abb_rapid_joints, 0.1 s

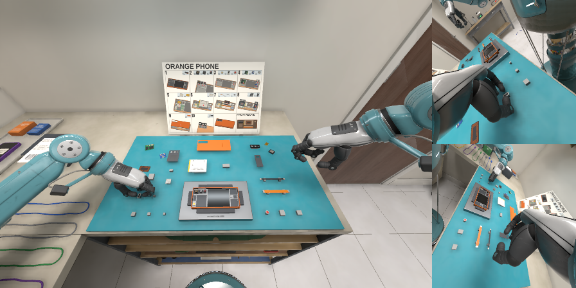R joints 46 65 -18 127 96 -83 -15, 400 -246 151, 0 0 -100, 42 91 0, 13, tips 17 27 106, 17 67 108, 6 43 74. L joints 32 56 -25 115 94 -84 -50, 378 239 12, -9 0 -100, -1 100 0, 7, tips 17 -31 106, 18 -63 108, 7 -43 74. Torso joints 260. Base. Head 0 46. Camera 168 0 466, 70 0 -72, 0 -100 0
T_ROB_R: MoveAbsJ [46.2,64.5,-18.0,126.9,95.6,-83.3,-15.2], vmax, fine, tool0;
T_ROB_R: g_MoveTo 13.3;
T_ROB_R: Set_thumb [17.1,26.9,106.4];
T_ROB_R: Set_index [17.4,66.9,107.6];
T_ROB_R: Set_middle [6.1,43.5,74.1];
T_ROB_L: MoveAbsJ [31.9,55.9,-25.2,115.1,93.6,-83.8,-49.7], vmax, fine, tool0;
T_ROB_L: g_MoveTo 6.5;
T_ROB_L: Set_thumb [17.4,-31.5,106.1];
T_ROB_L: Set_index [18.0,-62.6,108.1];
T_ROB_L: Set_middle [6.7,-43.4,74.3];
Set_torso [260.4];
Set_base [0.0,0.0,0.0];
Set_head [0.0,45.8];

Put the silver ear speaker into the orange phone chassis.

T_ROB_R: g_MoveTo 13.5;
T_ROB_R: Set_thumb [16.8,26.7,106.4];
T_ROB_R: Set_index [16.7,67.0,107.8];
T_ROB_R: Set_middle [6.1,43.5,73.9];
T_ROB_L: g_MoveTo 0.0;
T_ROB_L: Set_thumb [17.4,-36.5,106.1];
T_ROB_L: Set_index [18.0,-57.6,108.1];
T_ROB_L: Set_middle [6.6,-43.3,74.3];
